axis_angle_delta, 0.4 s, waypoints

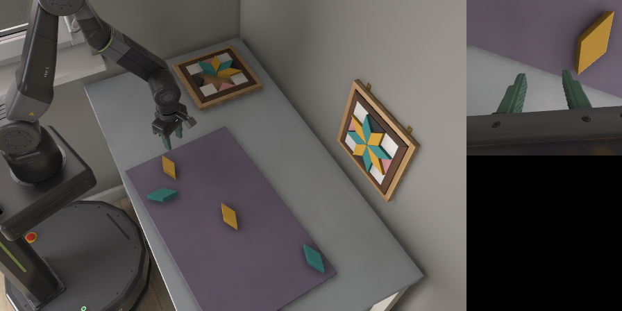R 411 -214 63, 0 1 -100, -97 -24 0, 46. Base. Camera -61 -997 1169, 41 44 -80, 73 -68 0

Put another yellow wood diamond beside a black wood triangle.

position: -5.8 -4.1 -1.0; rotation: -0.11 0.12 -0.99 3.2
base: 0.0 0.0 0.0
